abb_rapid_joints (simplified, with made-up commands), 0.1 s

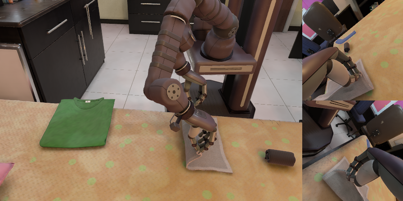R joints -50 92 51 47 -24 75 -108, 232 464 117, -1 23 -97, -99 -10 -1, 0, tips 16 34 140, 21 50 142, 4 44 141, -13 43 136, -27 45 120. L joints 27 43 -38 85 -23 67 136, 253 720 115, -7 0 -100, 100 -7 -7, 0, tips 15 -33 140, 22 -45 142, 4 -44 141, -12 -43 136, -28 -45 121. Torso joints 269. Camera 434 1229 690, -2 -80 -59, -100 3 0
T_ROB_R: MoveAbsJ [-50.1,92.4,51.3,47.5,-24.1,74.8,-108.0], v10, fine, tool0;
T_ROB_R: g_MoveTo 0.0;
T_ROB_R: Set_thumb [15.5,33.7,140.3];
T_ROB_R: Set_index [21.4,49.5,142.2];
T_ROB_R: Set_middle [4.1,44.2,140.9];
T_ROB_R: Set_ring [-12.6,42.6,136.1];
T_ROB_R: Set_little [-27.4,45.0,120.4];
T_ROB_L: MoveAbsJ [26.8,42.6,-38.3,85.2,-22.7,67.0,135.7], v10, fine, tool0;
T_ROB_L: g_MoveTo 0.0;
T_ROB_L: Set_thumb [14.6,-32.5,140.0];
T_ROB_L: Set_index [21.9,-44.8,141.6];
T_ROB_L: Set_middle [4.0,-44.5,141.1];
T_ROB_L: Set_ring [-12.5,-42.7,136.1];
T_ROB_L: Set_little [-27.5,-45.2,120.9];
Set_torso [268.7];

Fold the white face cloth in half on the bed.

T_ROB_R: MoveAbsJ [-53.9,94.8,51.3,49.3,-25.3,73.1,-110.3], v300, fine, tool0;
T_ROB_R: Set_thumb [16.2,49.0,135.6];
T_ROB_R: Set_index [19.9,38.4,137.3];
T_ROB_R: Set_middle [3.9,41.3,139.3];
T_ROB_R: Set_ring [-12.5,43.3,136.2];
T_ROB_R: Set_little [-27.4,44.8,120.2];
T_ROB_L: MoveAbsJ [29.8,43.3,-40.0,89.9,-23.3,59.5,134.7], v300, fine, tool0;
T_ROB_L: Set_thumb [16.4,-47.8,135.3];
T_ROB_L: Set_index [19.9,-35.4,136.9];
T_ROB_L: Set_middle [4.4,-39.5,138.2];
T_ROB_L: Set_ring [-12.5,-43.4,136.1];
T_ROB_L: Set_little [-27.5,-46.0,120.9];
